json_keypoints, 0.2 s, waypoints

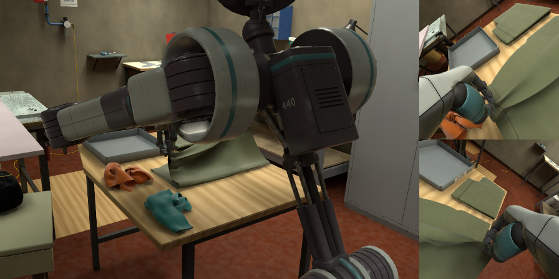R 788 -494 903, -24 1 -97, 97 1 -24, 0, tips 23 54 151, 30 71 155, 7 65 152. L 708 -76 831, -23 0 -97, -97 0 23, 0, tips 24 -52 151, 31 -70 155, 6 -65 152. Base. Camera -604 647 1372, 78 -54 -31, -56 -83 3
{"right": {"points": [816.1, -495.6, 1020.0, 777.9, -494.4, 905.8, 797.3, -494.3, 901.1], "thumb": [23.5, 54.2, 150.7], "index": [30.5, 70.6, 154.8], "middle": [6.5, 65.3, 152.3]}, "left": {"points": [735.4, -75.9, 948.3, 698.3, -75.9, 833.8, 717.8, -75.9, 829.2], "thumb": [23.9, -52.0, 150.9], "index": [31.5, -69.9, 154.6], "middle": [5.7, -65.1, 151.6]}, "base": [0.0, 0.0, 0.000]}

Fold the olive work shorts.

{"right": {"points": [842.6, -494.7, 995.7, 803.8, -494.3, 881.8, 823.2, -494.3, 876.9], "thumb": [25.3, 77.9, 139.8], "index": [28.5, 49.9, 146.3], "middle": [6.8, 59.6, 149.3]}, "left": {"points": [750.6, -75.0, 935.2, 711.9, -75.0, 821.2, 731.3, -75.0, 816.3], "thumb": [25.3, -75.9, 139.9], "index": [28.9, -50.7, 146.1], "middle": [6.2, -61.3, 149.5]}, "base": [0.1, 0.0, 0.000]}
